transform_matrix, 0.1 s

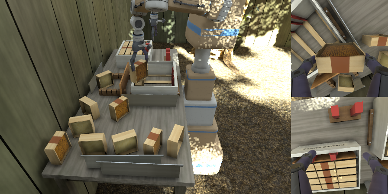R 339 -314 236, 0 0 -100, 16 99 0, 111, tips 0 -64 146, 0 64 146. L 398 224 249, 0 0 -100, 56 83 0, 102, tips 0 61 146, 0 -58 147. Base. Camera 264 1205 728, 9 -81 -58, -100 -8 -4
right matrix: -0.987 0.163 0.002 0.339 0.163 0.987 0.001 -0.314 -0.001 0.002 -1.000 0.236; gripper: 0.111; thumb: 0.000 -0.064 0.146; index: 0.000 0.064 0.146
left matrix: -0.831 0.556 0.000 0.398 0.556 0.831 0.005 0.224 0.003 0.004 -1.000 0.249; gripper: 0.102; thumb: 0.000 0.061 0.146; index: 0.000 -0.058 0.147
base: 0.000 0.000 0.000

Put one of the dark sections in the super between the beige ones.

right matrix: -0.987 0.163 0.001 0.339 0.163 0.987 0.002 -0.314 -0.001 0.002 -1.000 0.236; thumb: 0.000 -0.064 0.147
left matrix: -0.911 0.411 -0.001 0.395 0.411 0.911 0.006 0.178 0.004 0.005 -1.000 0.249; gripper: 0.087; thumb: 0.000 0.047 0.148; index: 0.000 -0.035 0.147
